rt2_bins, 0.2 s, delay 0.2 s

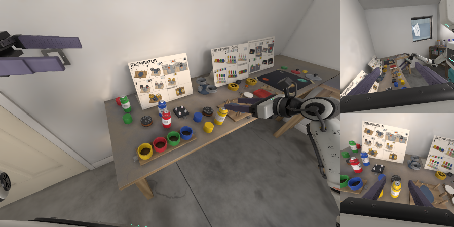R 600 -255 181, 69 46 -55, 57 -82 3, 80. L 405 269 451, 37 -93 -7, -93 -37 -2, 128. Base. Head 6 45. Camera 151 8 532, 71 7 -71, 10 -99 0

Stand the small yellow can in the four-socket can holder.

0 130 129 120 128 129 128 95 128 128 128 128 128 128 0 128 128 128 128 128
